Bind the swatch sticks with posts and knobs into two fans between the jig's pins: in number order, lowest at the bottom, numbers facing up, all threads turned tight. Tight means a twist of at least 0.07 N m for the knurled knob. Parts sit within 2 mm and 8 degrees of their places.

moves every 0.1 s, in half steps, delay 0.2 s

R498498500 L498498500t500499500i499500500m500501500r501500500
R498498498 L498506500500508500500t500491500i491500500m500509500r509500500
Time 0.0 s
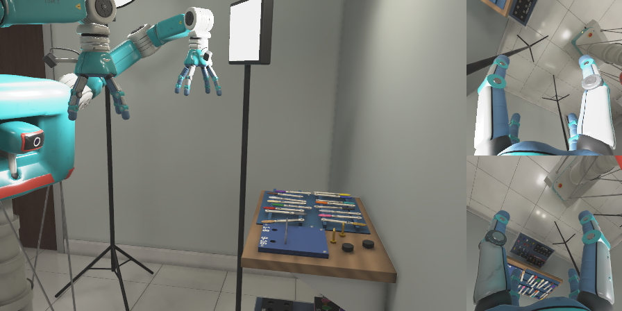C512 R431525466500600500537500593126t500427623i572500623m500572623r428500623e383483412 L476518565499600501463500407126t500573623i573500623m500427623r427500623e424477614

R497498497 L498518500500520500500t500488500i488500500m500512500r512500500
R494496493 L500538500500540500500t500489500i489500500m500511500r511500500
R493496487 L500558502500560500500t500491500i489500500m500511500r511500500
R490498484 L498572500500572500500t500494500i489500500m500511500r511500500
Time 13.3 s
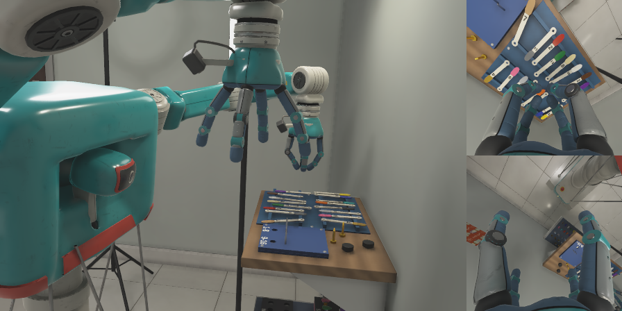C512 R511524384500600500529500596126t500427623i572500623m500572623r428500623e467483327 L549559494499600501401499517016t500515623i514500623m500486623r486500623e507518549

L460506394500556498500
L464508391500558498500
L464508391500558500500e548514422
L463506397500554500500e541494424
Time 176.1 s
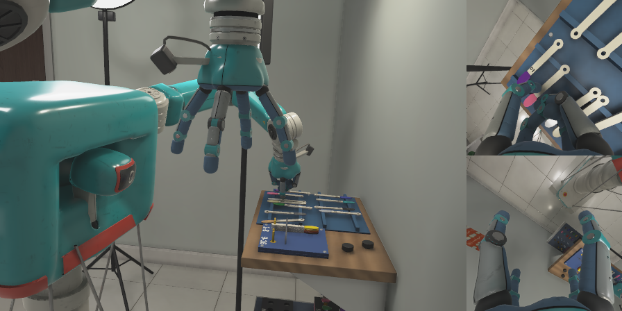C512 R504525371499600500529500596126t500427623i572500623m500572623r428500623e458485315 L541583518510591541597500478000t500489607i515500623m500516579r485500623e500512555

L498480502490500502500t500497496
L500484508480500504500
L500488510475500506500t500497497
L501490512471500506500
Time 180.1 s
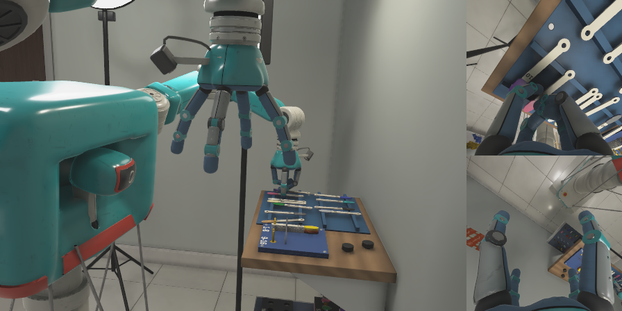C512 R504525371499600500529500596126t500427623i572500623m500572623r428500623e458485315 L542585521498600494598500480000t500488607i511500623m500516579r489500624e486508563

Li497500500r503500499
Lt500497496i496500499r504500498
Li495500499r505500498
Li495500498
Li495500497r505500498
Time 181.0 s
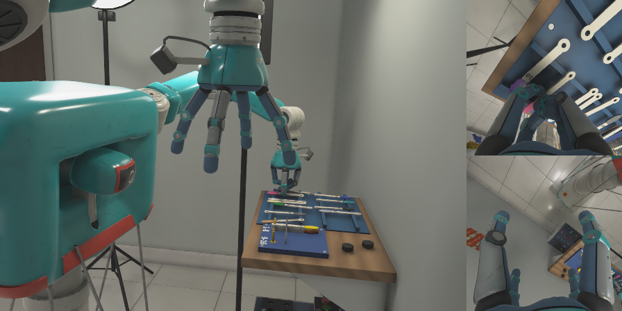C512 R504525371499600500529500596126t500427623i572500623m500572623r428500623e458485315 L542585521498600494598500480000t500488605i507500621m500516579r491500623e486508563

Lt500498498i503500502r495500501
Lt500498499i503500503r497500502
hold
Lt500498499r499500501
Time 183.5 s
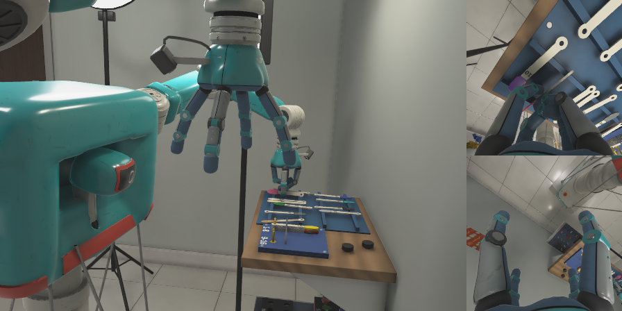C512 R504525371499600500529500596126t500427623i572500623m500572623r428500623e458485315 L542584520498600494598500480000t500488605i510500623m500516579r485500623e486508563

L497492497
L497492497
L497494495t500498498
L496496493
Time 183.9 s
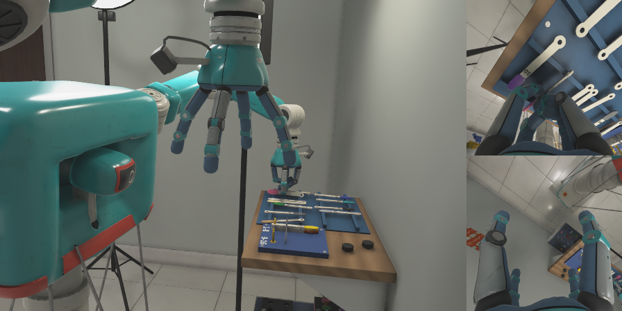C512 R504525371499600500529500596126t500427623i572500623m500572623r428500623e458485315 L541583519498600494598500480000t500488605i510500623m500516579r485500623e486508563

L496496493t500498499
L498494492
L498494492t500498499
L496494493t500498499
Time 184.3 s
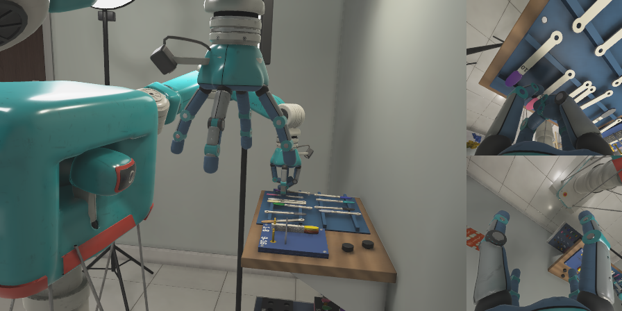C512 R504524371499600500529500596126t500427623i572500623m500572623r428500623e458485315 L541583518498600494598500480000t500488606i510500623m500516579r485500623e487508563

L491486498503500497500
L486476501507500496500t500497497
L484474501508500498500t500497496
L486478501508500500500
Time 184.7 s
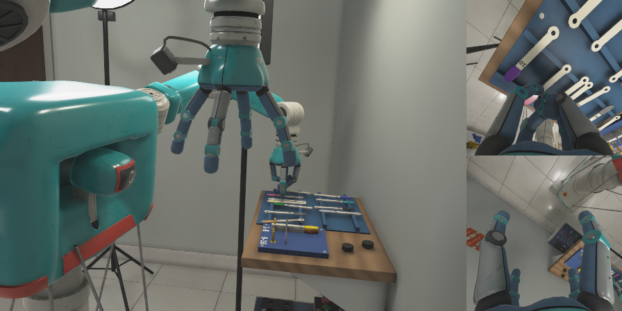C512 R504525371499600500529500596126t500427623i572500623m500572623r428500623e458485315 L540580517500600496598499479000t500489607i510500623m500515579r485500623e486507563

L492486502
Lt500497497
hold
hold
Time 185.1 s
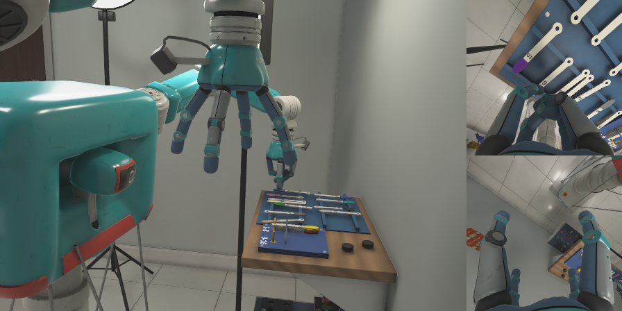C512 R504525371499600500529500596126t500427623i572500623m500572623r428500623e458485315 L538578517500600500598500479000t500488605i510500623m500516579r485500623e485506563

Lt500498498
hold
Lt500498499
hold
L500498500t500498499
L504504501t500498499
L508512500
L513522501t500497497
L515526501t500497496
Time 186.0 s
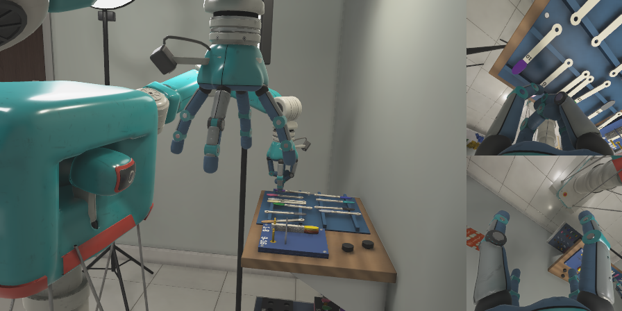C512 R504524371499600500529500596126t500427623i572500623m500572623r428500623e458485315 L539579517500600500598500479000t500489607i510500623m500516579r485500623e486507563

L508522500500502498500
L502514502
L498508500500500500500t500497497
L498502500i501500501
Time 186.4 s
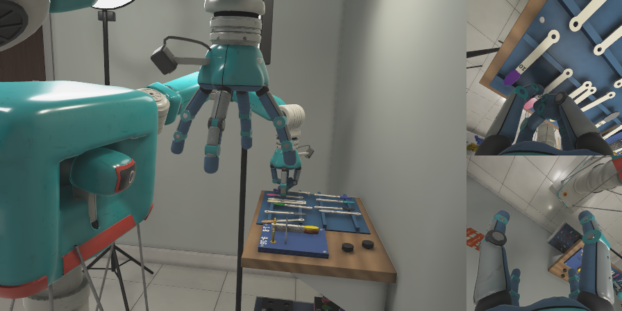C512 R504525371499600500529500596126t500427623i572500623m500572623r428500623e458485315 L541584517500600500598500479000t500488605i510500623m500516579r485500623e488509562

Lt500497498i501500500
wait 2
Lt500498498
Lt500498499r504500500
hold
Lt500498499r504500500
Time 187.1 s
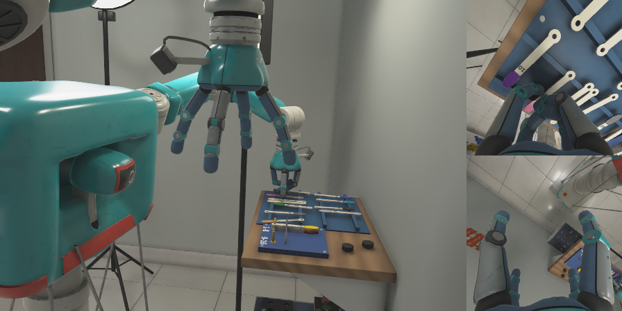C512 R504525371499600500529500596126t500427623i572500623m500572623r428500623e458485315 L541585517500600500598500479000t500488606i510500623m500516579r486500623e488509562

hold
Lt500497496i499500500r503500499
Li498500500r504500499
Li497500500r505500498
Li496500500r505500498
Li495500499
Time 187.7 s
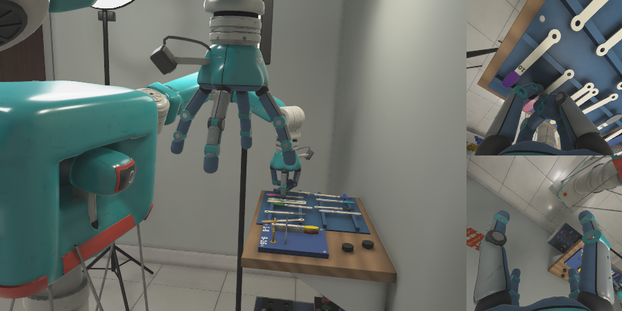C512 R504525371499600500529500596126t500427623i572500623m500572623r428500623e458485315 L541585517500600500598500479000t500488605i511500624m500516579r490500624e488509562

Li495500498
Li494500496
Li495500496r504500497
hold
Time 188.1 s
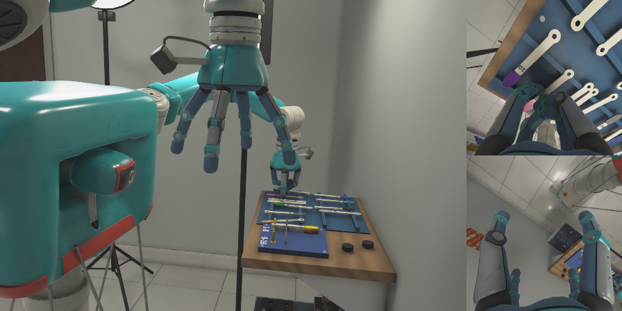C512 R504525371499600500529500596126t500427623i572500623m500572623r428500623e458485315 L541585517500600500598500479000t500488605i510500624m500516579r490500623e488509562

L498492500
L498484500
L498468500
L498452500
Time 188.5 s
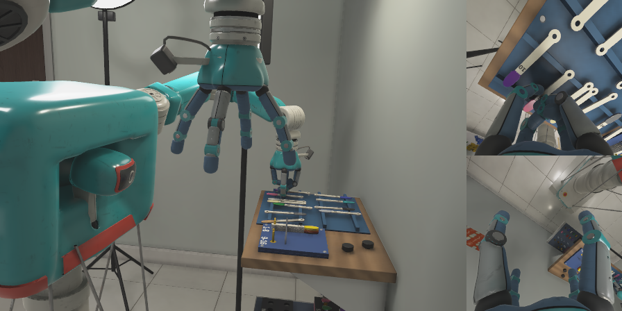C512 R504525371499600500529500596126t500427623i572500623m500572623r428500623e458485315 L541584517500600500598500479000t500488605i510500623m500516579r490500623e488509562

L499448494500508500500
L499454486500522500500
L499468469500544500500
L500482451500570500500
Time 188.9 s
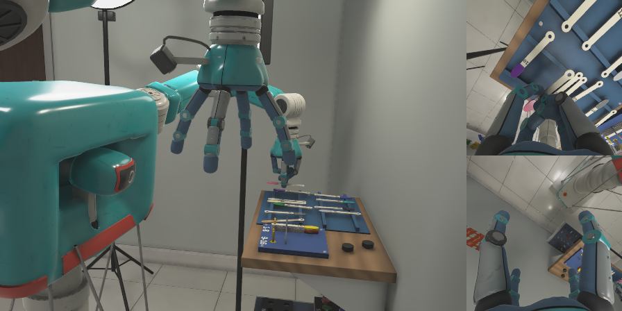C512 R504524371499600500529500596126t500427623i572500623m500572623r428500623e458485315 L541574516500600500596500472000t500488605i510500623m500516579r490500623e487507562

L499492441500586500500e535502480
L498498437500592500500
L498498435500594500500
L498498437500596500500
